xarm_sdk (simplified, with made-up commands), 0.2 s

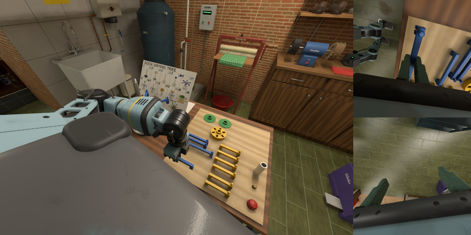R 367 -404 1197, 1 1 -100, 86 51 1, 110. L 325 225 924, 0 -1 -100, 99 15 0, 11. Base. Head 39 44. Camera 108 52 1424, 56 46 -69, 63 -78 0
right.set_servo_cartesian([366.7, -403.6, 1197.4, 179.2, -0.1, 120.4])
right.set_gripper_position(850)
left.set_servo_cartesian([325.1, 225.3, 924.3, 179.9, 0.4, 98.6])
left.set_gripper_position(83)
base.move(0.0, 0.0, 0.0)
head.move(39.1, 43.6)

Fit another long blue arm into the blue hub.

right.set_servo_cartesian([366.6, -403.4, 1197.3, 179.2, -0.1, 120.4])
left.set_servo_cartesian([322.9, 271.7, 947.1, 180.1, 0.3, 98.6])
left.set_gripper_position(0)
head.move(39.0, 43.5)
